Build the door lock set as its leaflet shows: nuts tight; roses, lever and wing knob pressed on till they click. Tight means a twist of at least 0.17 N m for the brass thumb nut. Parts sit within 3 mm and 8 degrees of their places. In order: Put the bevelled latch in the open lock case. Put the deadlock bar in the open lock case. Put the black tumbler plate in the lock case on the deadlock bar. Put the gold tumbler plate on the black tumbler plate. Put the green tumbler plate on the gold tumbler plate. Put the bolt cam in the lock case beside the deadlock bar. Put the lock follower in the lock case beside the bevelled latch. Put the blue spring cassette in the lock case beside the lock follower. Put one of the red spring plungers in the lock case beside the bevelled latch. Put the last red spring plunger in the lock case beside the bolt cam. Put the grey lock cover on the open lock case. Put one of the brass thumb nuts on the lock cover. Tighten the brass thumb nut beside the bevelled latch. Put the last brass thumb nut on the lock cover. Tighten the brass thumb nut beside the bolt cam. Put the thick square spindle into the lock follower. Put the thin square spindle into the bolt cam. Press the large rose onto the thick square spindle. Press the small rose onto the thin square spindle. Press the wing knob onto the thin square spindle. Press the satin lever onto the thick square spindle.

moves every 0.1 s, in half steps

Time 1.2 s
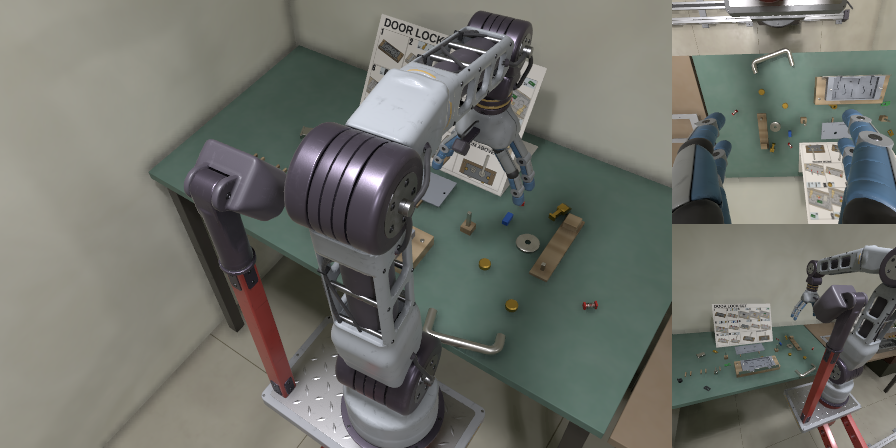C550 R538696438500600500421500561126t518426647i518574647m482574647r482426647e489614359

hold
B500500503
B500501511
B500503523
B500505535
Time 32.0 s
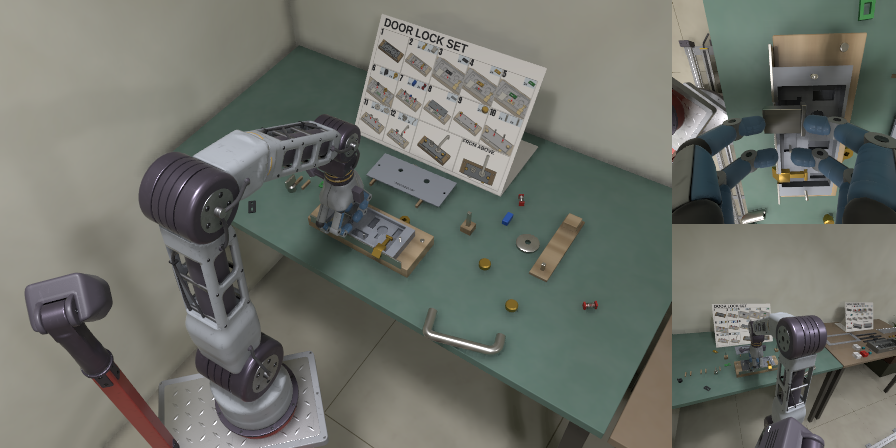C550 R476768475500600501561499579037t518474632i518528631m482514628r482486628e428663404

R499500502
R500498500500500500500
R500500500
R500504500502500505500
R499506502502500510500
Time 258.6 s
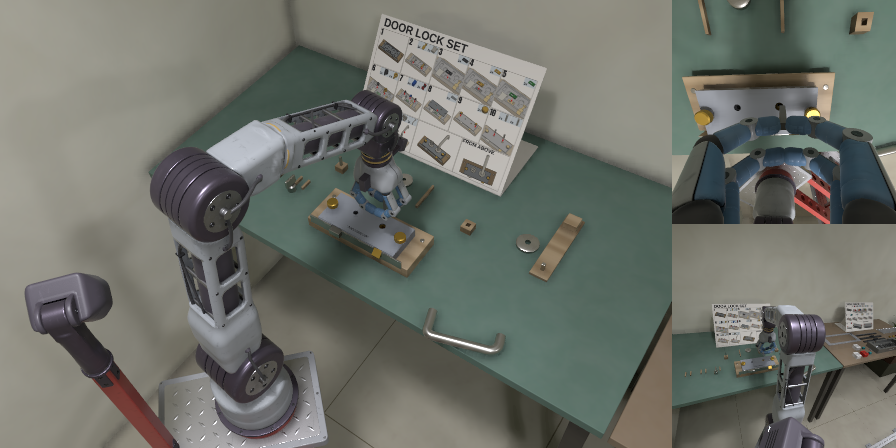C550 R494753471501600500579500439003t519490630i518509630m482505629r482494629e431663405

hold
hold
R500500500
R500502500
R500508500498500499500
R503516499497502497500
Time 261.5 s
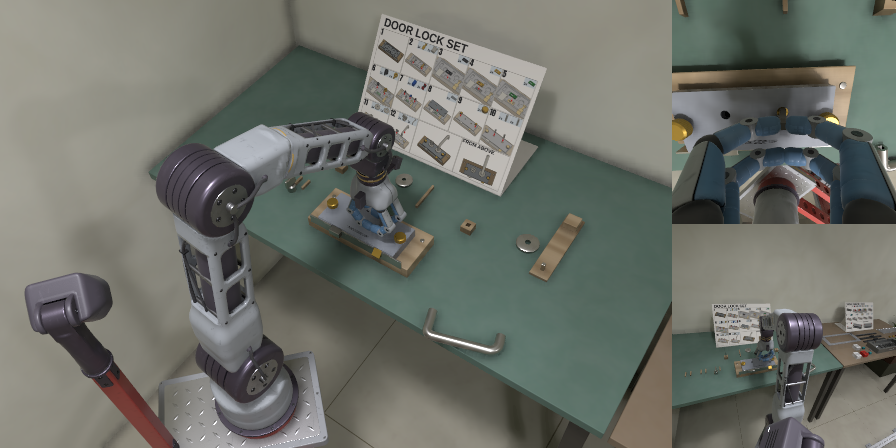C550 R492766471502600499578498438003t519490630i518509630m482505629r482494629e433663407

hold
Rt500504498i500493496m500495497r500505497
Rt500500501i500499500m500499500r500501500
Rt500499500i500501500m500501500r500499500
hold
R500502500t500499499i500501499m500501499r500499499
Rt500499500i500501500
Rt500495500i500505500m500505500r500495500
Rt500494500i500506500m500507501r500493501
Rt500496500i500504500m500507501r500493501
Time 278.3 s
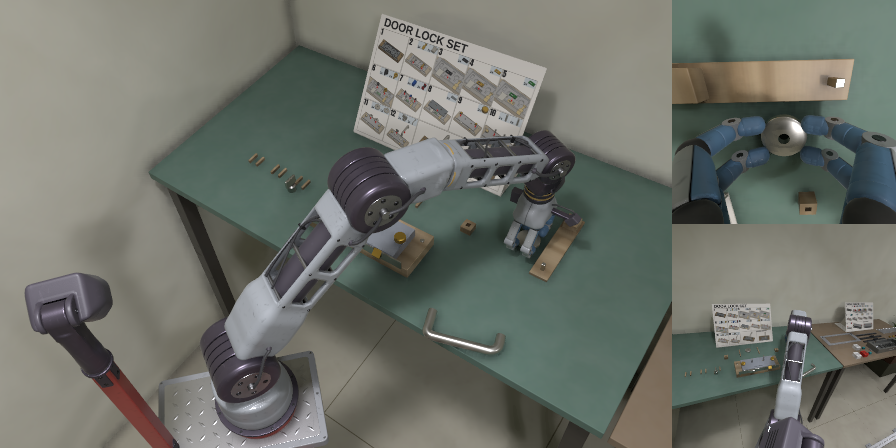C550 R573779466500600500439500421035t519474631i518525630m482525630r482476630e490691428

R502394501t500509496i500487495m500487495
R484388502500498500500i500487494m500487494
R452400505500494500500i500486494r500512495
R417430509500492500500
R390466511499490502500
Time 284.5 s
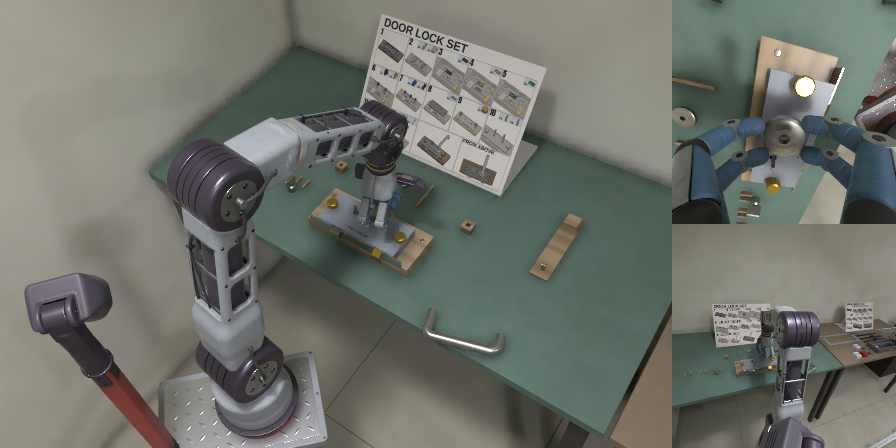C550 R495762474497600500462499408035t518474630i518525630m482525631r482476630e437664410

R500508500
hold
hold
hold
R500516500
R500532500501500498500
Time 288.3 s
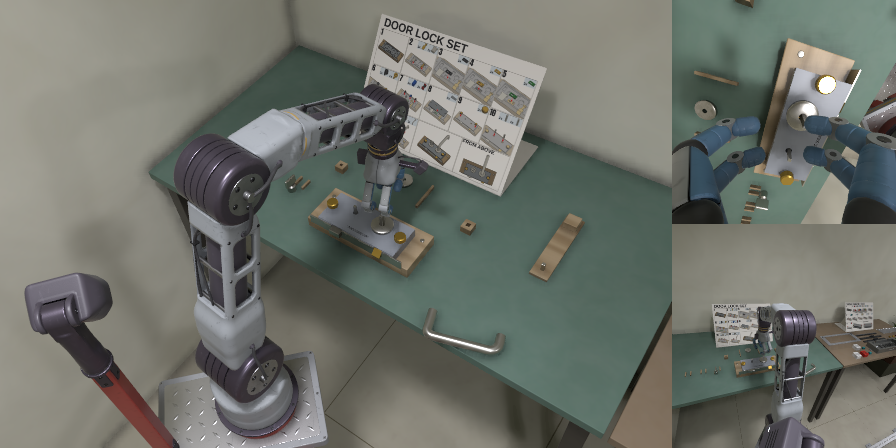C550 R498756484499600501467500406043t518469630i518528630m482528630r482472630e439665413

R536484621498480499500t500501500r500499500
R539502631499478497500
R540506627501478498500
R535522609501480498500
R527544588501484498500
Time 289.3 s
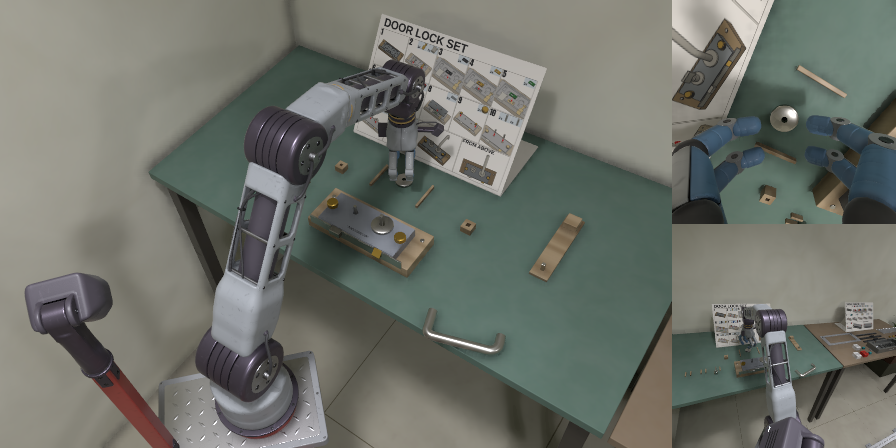C550 R509775519500600500487500401044t519470631i518530630m482530630r482471630e458680445

hold
hold
R500500500
R500504500
R502520501
R502538501
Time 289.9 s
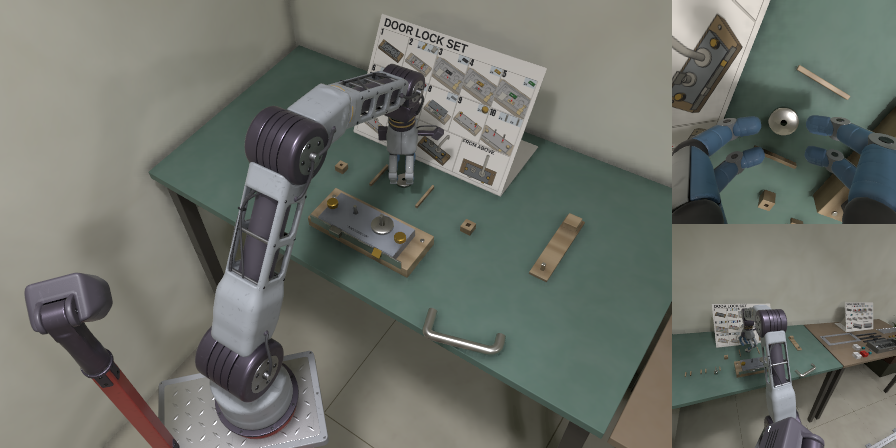C550 R509777518500600500487500401044t519470631i518530630m482530630r482471630e458681446

R502546501
R501542498
R500526500
R500510500
hold
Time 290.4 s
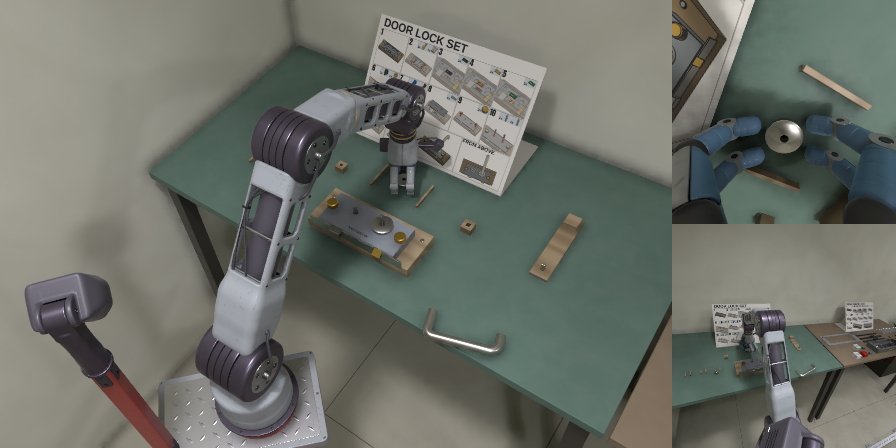C550 R510785519500600500487500401044t519470631i518530630m482530630r482471630e460683448

hold
Rt500503500i500499500m500499500r500501500
Rt500506500i500495500m500495500r500505500
Rt500509500i500492500m500492500r500508500
Rt500510500i500489500m500489500r500511500
Rt500508500i500488500m500489500r500512500
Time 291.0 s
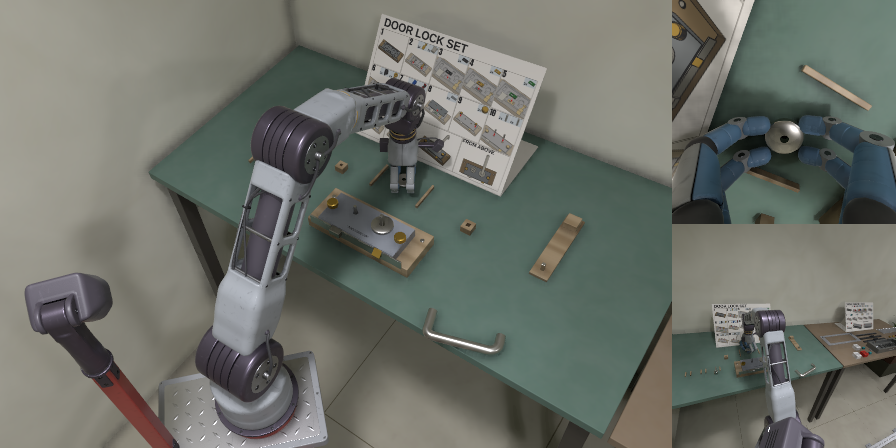C550 R510785518500600500487500401025t519480631i518521630m482521630r482479630e460683448

Rt500506500i500490500m500490500r500510500
Rt500495500i500499500m500499500r500501500
Rt500498497i500494496m500494496r500506496
Rt500502496i500489493m500489493r500512493
Rt500507495i500485491m500485491r500516491
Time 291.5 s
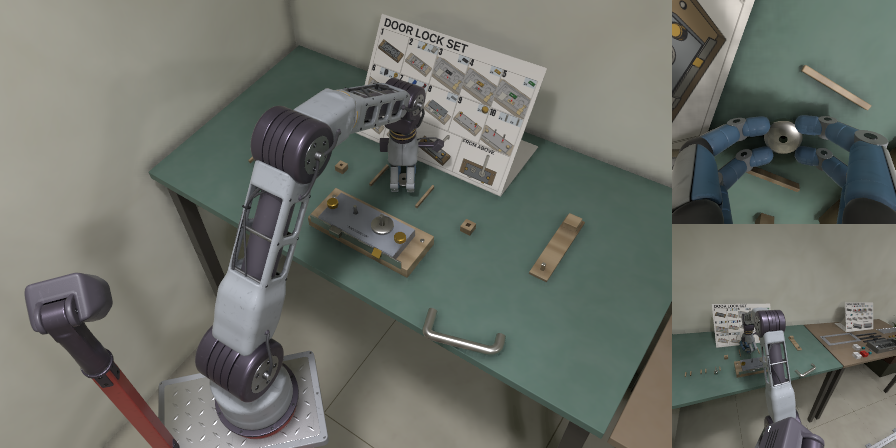C550 R510785518500600500487500401024t519479629i518519630m482519630r482480631e460683448

Rt500506497m500486493
Rt500503499i500490496m500491496r500512495
Ri500490496m500490496r500513494
hold
Rt500503498i500490495
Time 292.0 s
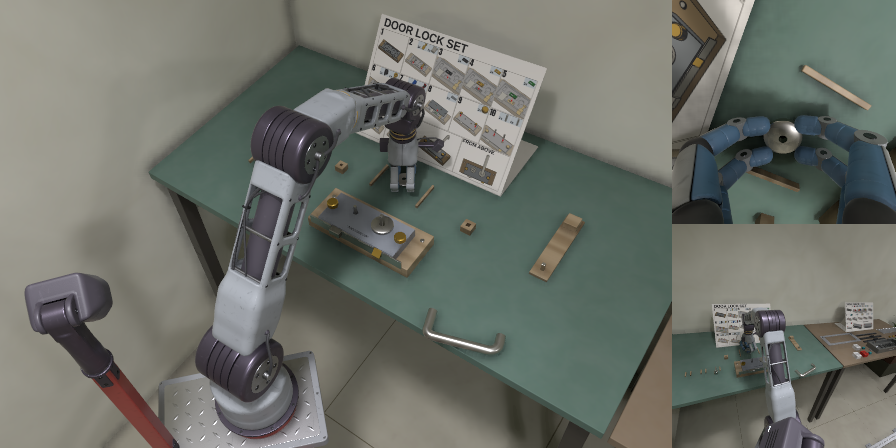C550 R510785518500600500487500401023t519479629i518519630m482519630r482480631e460683448

Rm500490495
hold
Ri500491495m500491495r500512494
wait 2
R500476500m500491496
R500446500
R502412501
R498396499
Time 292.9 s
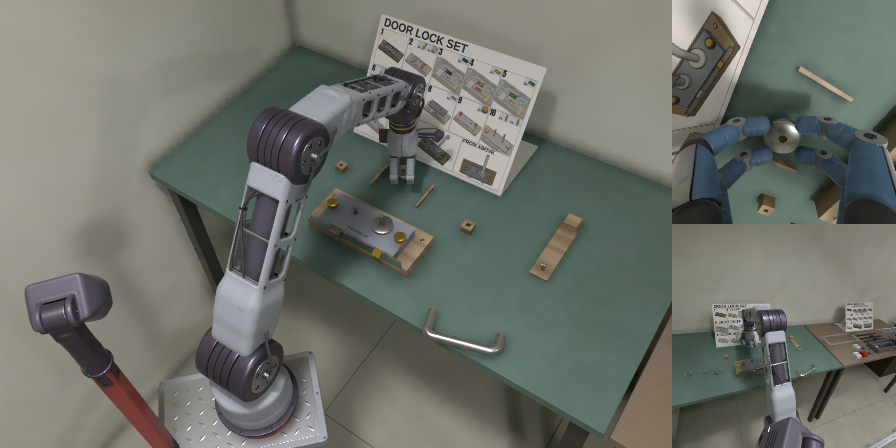C550 R510775518500600500487500401023t519479629i518519630m482519630r482479631e458681446

R486390483r500513494
R469404462
R445442436i500490495m500491495r500514493
R430478417
R421496406t499504498i500489495m500490495
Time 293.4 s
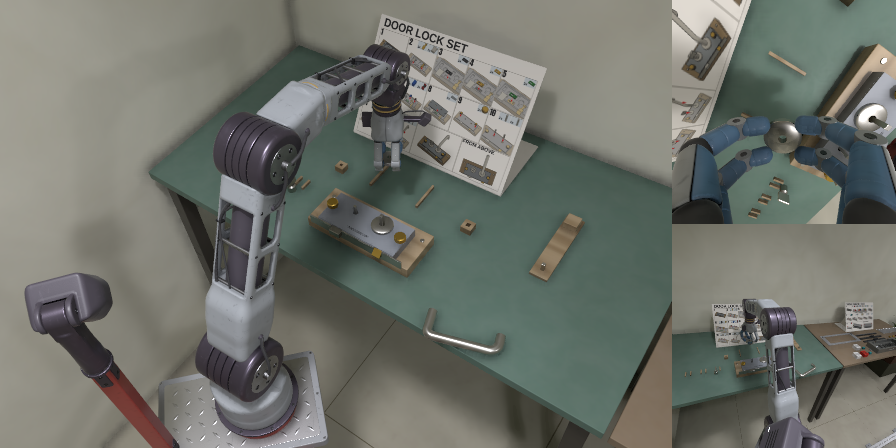C550 R501756509500600500487500401023t519479629i518519630m482519630r482479631e447671431

R422500404t499505498i500488494m500488494r500516492
R424506410t500506497i500486493m500487493r500517491
R433514420
R454530447
R479542473
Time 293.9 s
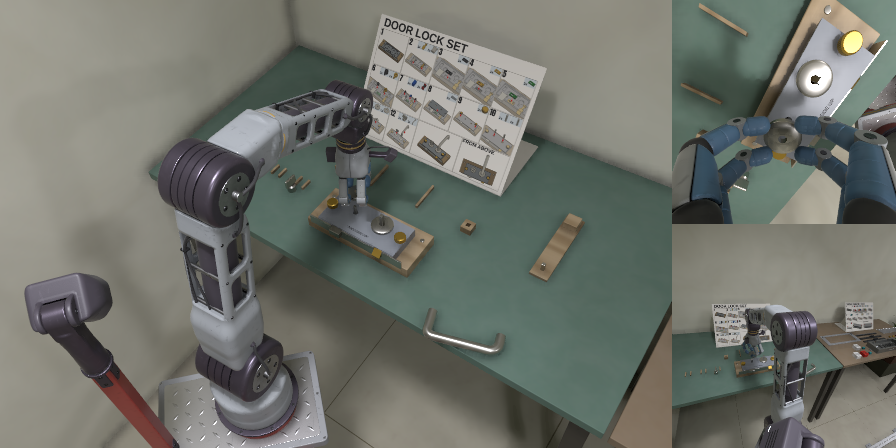C550 R482759486500600500487501401023t519480629i518518630m482519630r482479631e433664411

R494534493
R499512497
hold
hold
R500506500502500501500
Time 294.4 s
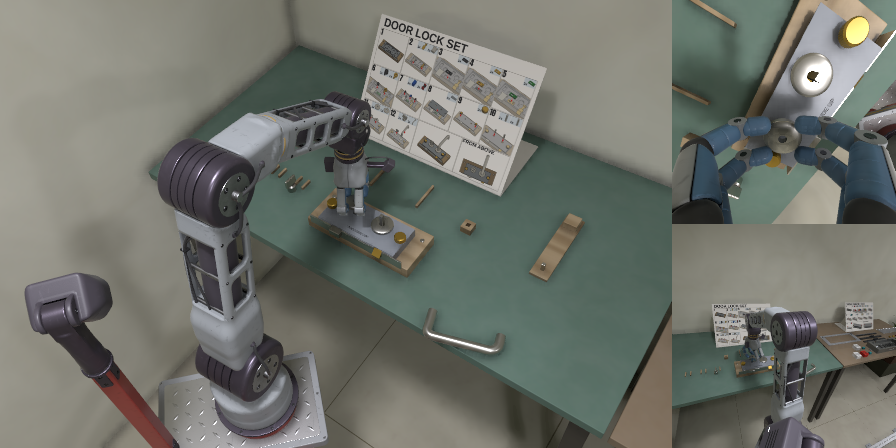C550 R481763485500600500487500401022t519480629i518519630m482518630r482479631e433664411

R498512499505500502500
R498512499
R500504500
hold
hold
R500500500499500502500
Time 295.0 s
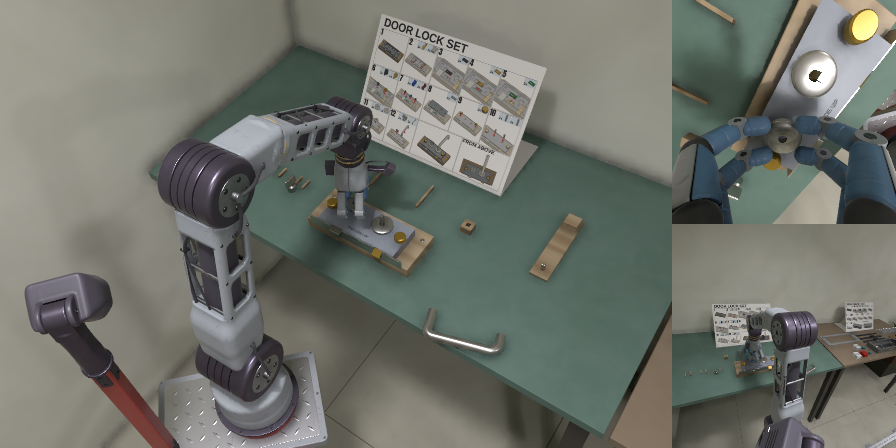C550 R481765485499600502487502401022t519480629i518519630m482518630r482479631e433664411

R500502500
R500506500499500502500
R500508500
R500508500
hold
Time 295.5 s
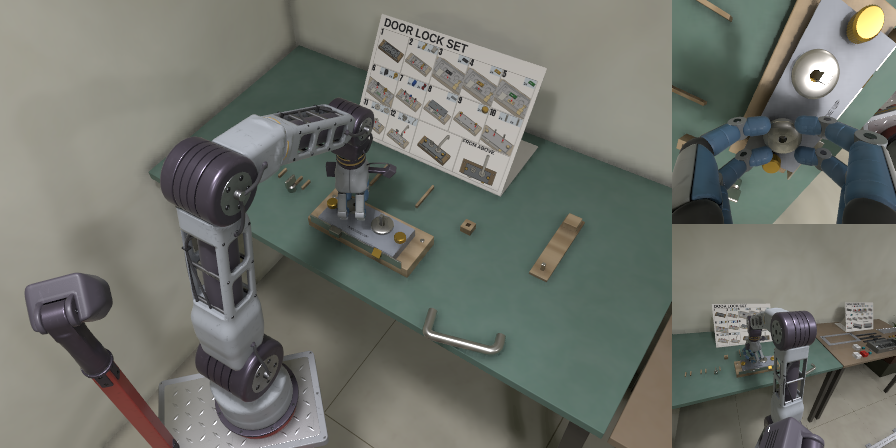C550 R481766485498600502487502401023t519480629i518519630m482518630r482479631e434664412

R500500500
hold
R500502500
R500512500
R500522500
R500524500
R500520500
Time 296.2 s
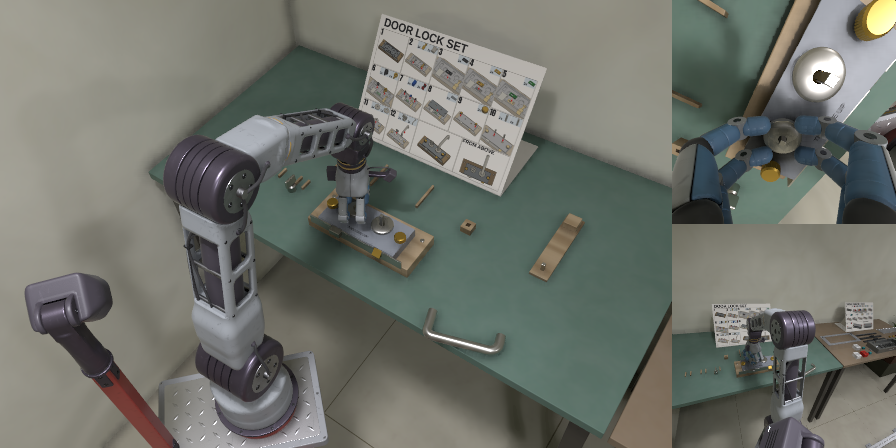C550 R481770485498600502487501401023t519480629i518519630m482518630r482479631e435664414

R500514500503500499500
R500510500i501487494r501518490
R500508500500500500500
hold
hold
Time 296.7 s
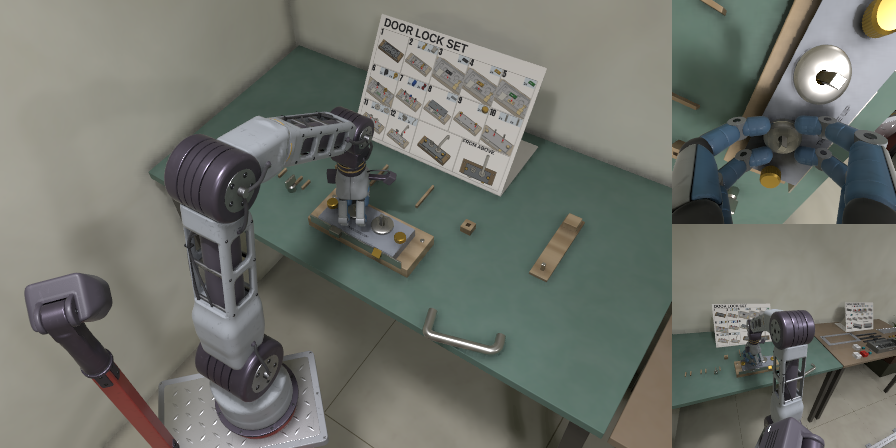C550 R481771485498600503487502401023t519480629i518518630m482518630r482479631e435664414

R501500498
R501496498
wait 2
Rt500504498i501490495m500490495r500514492
Rt500501500i500496499m500497499r500505498
Rt500499500i500501500m500501500r500499500
hold
Rt500499500i500502500m500502500r500499500
R500498500t500498500i500502500m500502500r500499500
Rt500496500i500504500m500504500r500497500
Rt500495500i500506500m500506500r500495499
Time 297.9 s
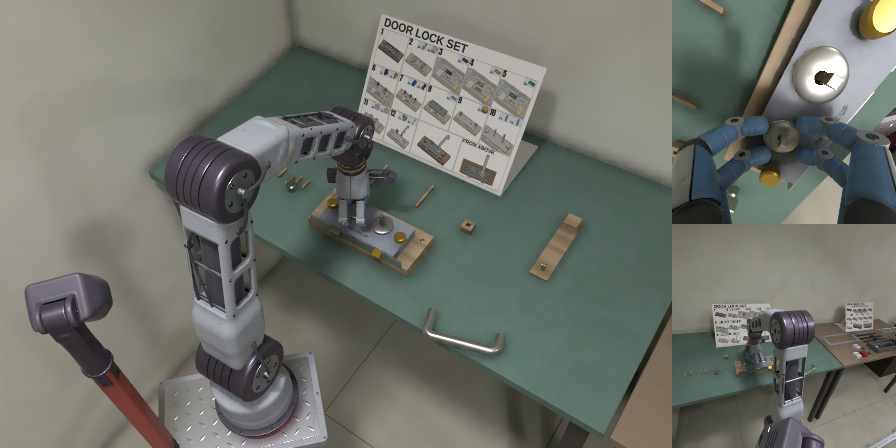C550 R481771485498600502487502401028t519477629i518521630m482521630r482477632e435664414

Rt500497501r500496499
Rt499499501r500498499
hold
hold
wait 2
R500474500t500505500i500497500m500497500r500504500
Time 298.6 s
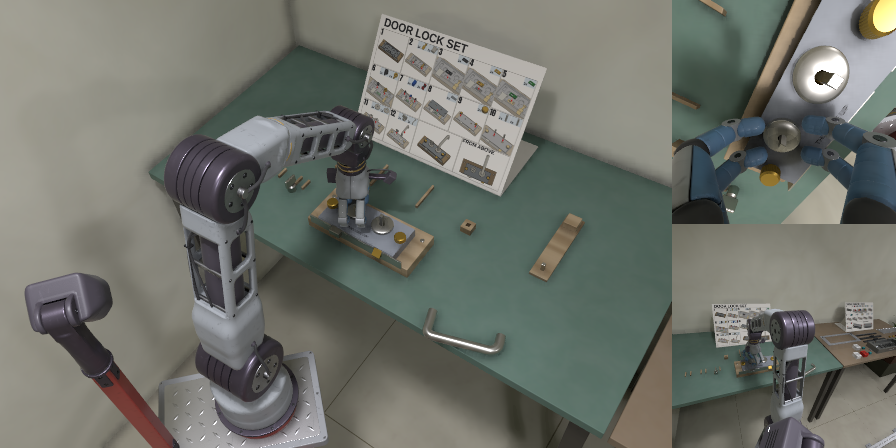C550 R481771485498600502487502401036t518474630i518526631m482526631r482474631e435664414

R497448503500498500500t500507500i500495500m500495500r500505500
R478428516501484498500i500495500m500495500r500505500
R452430534499468497500i500495500m500495500r500505500
R426452553499450497500i500495500m500495500r500505500
R410482565498436499500t500501500r500504500
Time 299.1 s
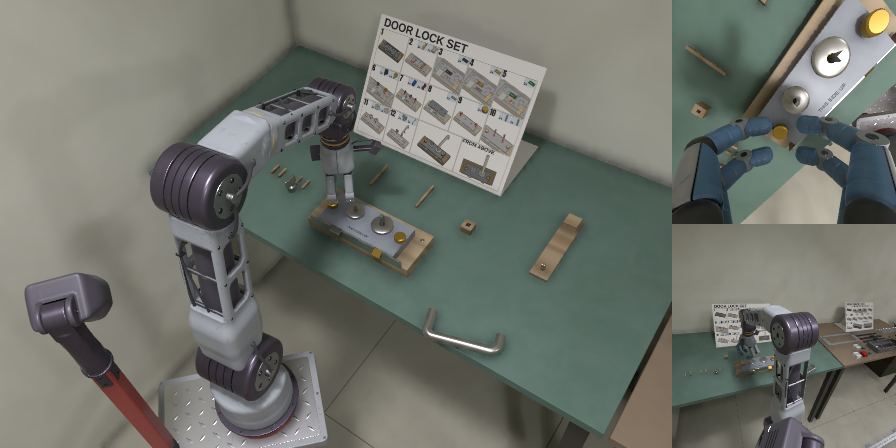C550 R472756491499600502508502400022t518481630i518519631m482519631r482481631e431663410

R401500570498430499500t500502500r500503500
R399500571500430500500t500499500i500498499m500498499r500502499
R399502571500432500500t500503498i500493497m500493497r500507497
R404508569500434500500t500501500i500499500m500499500r500501500
R421530555499446502500t500503499i500496499m500496499r500504499
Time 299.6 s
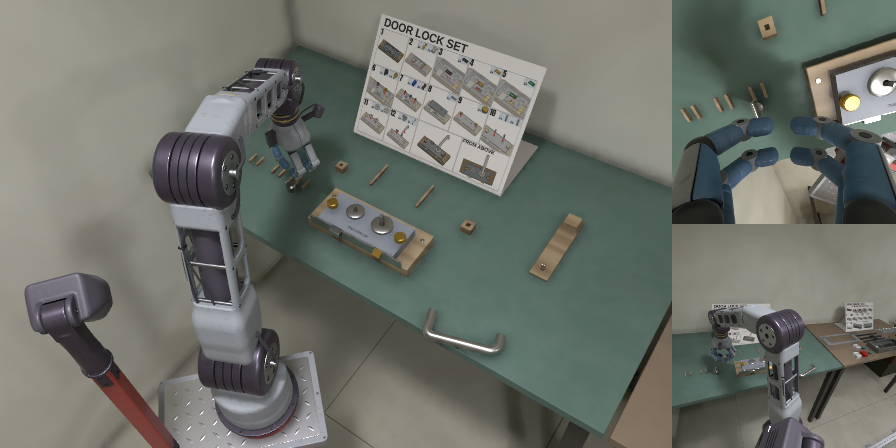C550 R446756510500600500564500423014t518483629i518513629m482513629r482487629e428665421

R444550539499462502500t500500502i500503502m500503502r500497502
R471560520500480500500t500500501
R490554507r500497501
R500532500
hold
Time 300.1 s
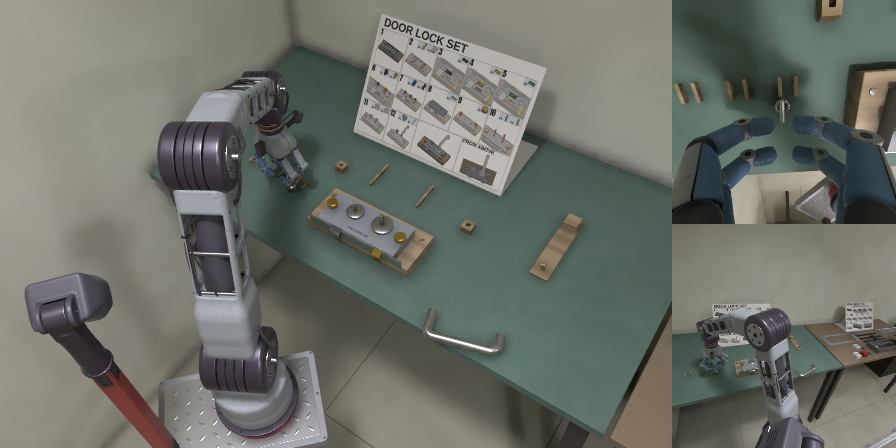C550 R439768515501600499577499436016t518484631i518516631m482516631r482484631e428667429

hold
R499520502
R499540502
R497550501
R498540499502502501500
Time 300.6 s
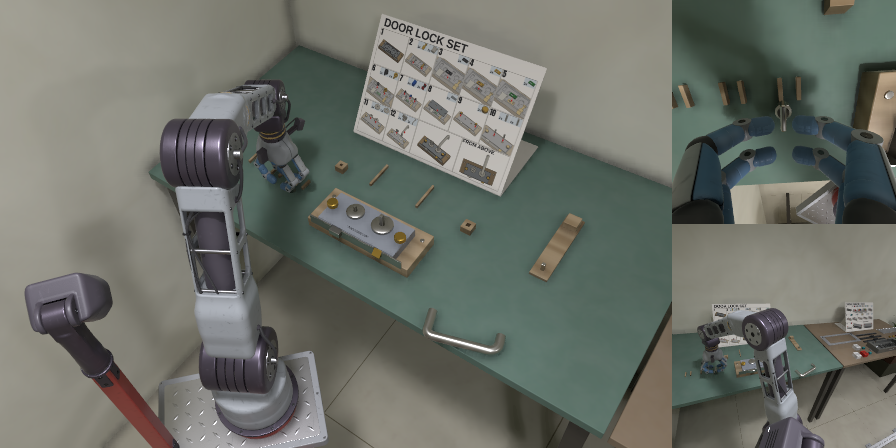C550 R439775515500600500577500436016t518484631i518516631m482516631r482484631e428668432

R500526500
hold
R500500500
hold
Rt500503500i500498500m500498500r500502500
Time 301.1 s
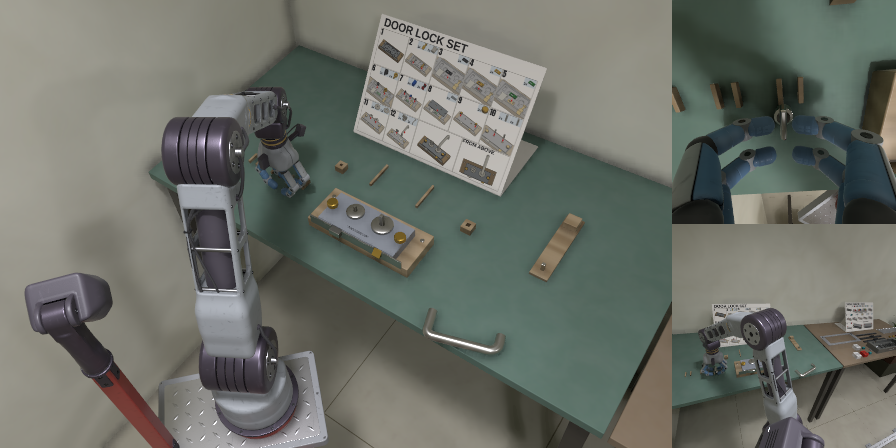C550 R439778515500600500576500435016t518484631i518516631m482516631r482484631e428669433

Rt500506500i500495500m500495500r500505500
Ri500495500m500495500
Rt500504500i500495500m500495500r500505500
Rt500503500i500495500m500495500r500505500
Rt500503500i500495500m500495500r500505500
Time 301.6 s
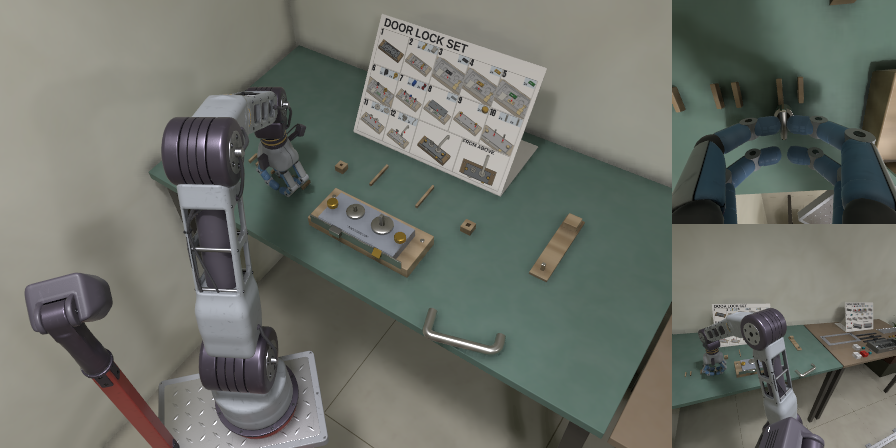C550 R438778515500600500576500435005t518490631i518511631m482510631r482490631e428669433

Rt500498500i500500499m500495500r500505500
Rt500500499i500498498m500499499r500501499
Rt500506495i500489493m500491494r500508494
Rt500513491i500481487m500483487r500517487
Rt500516489i500477483m500479483r500521483
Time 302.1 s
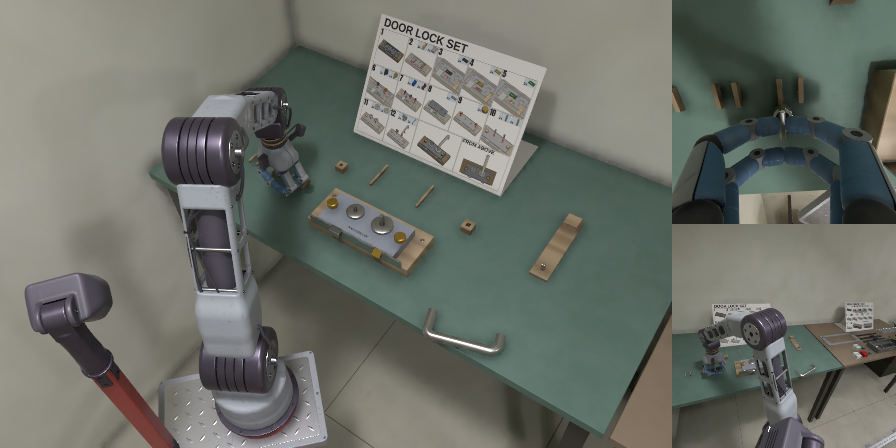C550 R438778515500600500576500435002t518490630i518508630m482505629r482494629e428669433

Rr500520485
Rt500516489i500476483m500479484r500520485
hold
hold
R497484497
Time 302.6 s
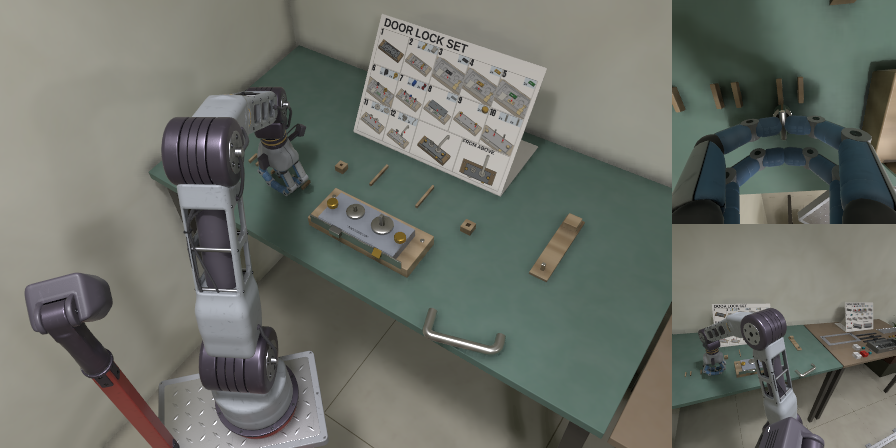C550 R438778515500600500576500435002t518491630i518509630m482505629r482495628e428669433

R495462496
R497430497
R502408496499496502500
R516396488499484502500
R535406476500466500500
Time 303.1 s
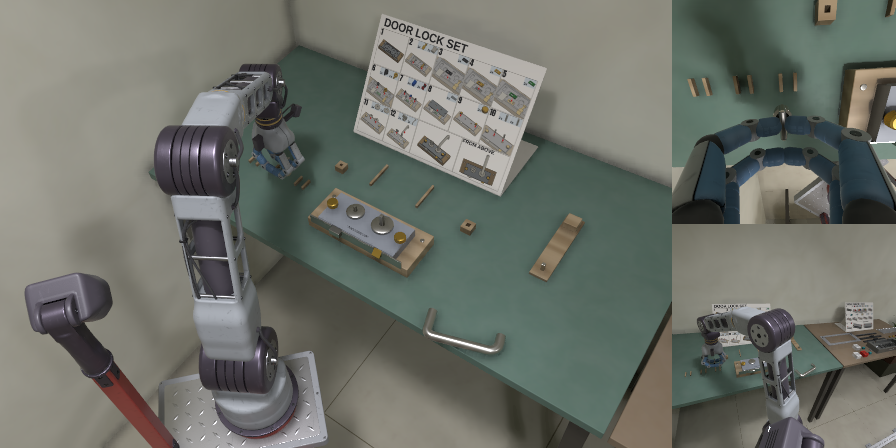C550 R439760513499600501579501439002t518491630i518508630m482505629r482494628e427666424

R564440458500438500500
R586474444500416500500
R599496434500404500500
R600500432500400500500
R599502434500402500500
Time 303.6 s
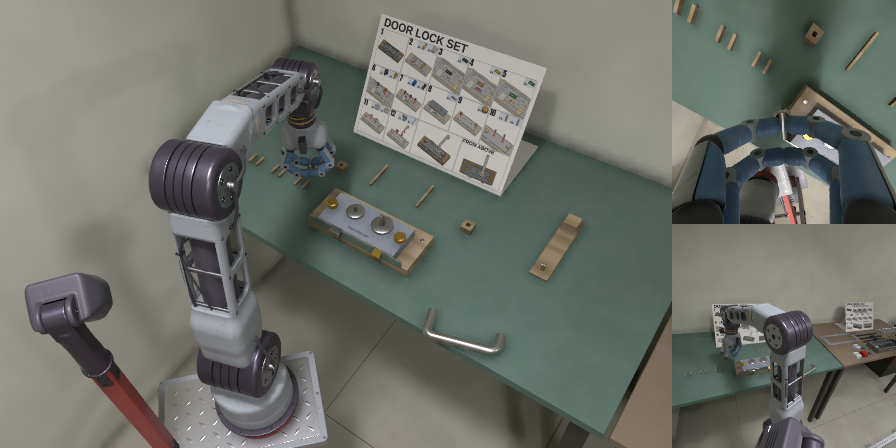C550 R460752499499600501600501505002t518491630i518508630m482505629r482494628e430664413

R596500435501404498500
R594500436501406498500
R587504442499412497500
R562518458498436499500
R535532476498462499500
